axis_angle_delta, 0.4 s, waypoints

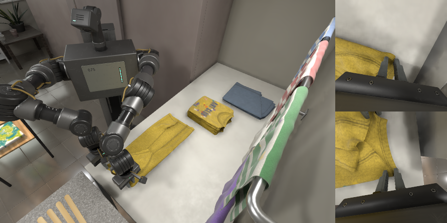R 521 -62 837, 13 15 -98, 55 -84 -6, 17. L 639 26 835, -3 4 -100, 54 -84 -5, 17. Base. Camera 995 62 1649, -66 23 -72, 29 96 4

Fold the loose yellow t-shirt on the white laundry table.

right position: -0.3 0.5 -0.4; rotation: -0.09 -0.57 0.82 0.5; gripper: 0.7
left position: -0.3 0.5 -0.4; rotation: 0.66 -0.31 0.68 0.2; gripper: 0.7
base: 0.0 0.0 -0.1
